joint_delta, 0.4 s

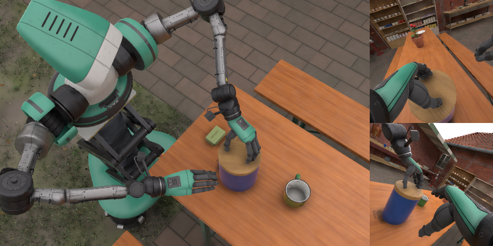R joints 135 48 -131 113 -135 0 -110, 554 -24 237, 26 48 -84, 59 61 53, 96, tips 15 -12 123, 21 104 125, 4 106 125, -12 107 122, -28 103 103. L joints -43 127 51 111 72 -36 81, 588 142 207, 11 -39 -91, -99 -8 -9, 70, tips 17 -5 124, 21 -89 125, 4 -89 126, -11 -90 121, -28 -91 108. Torso joints 194. Camera 901 -324 1446, -38 31 -87, 75 65 -9

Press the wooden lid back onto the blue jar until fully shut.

R503495497496502497502500t500500500i500502500m500500500r500500500l500501499 L494502496501488502512514t496511499i500492500m500492500r497493501l500493497
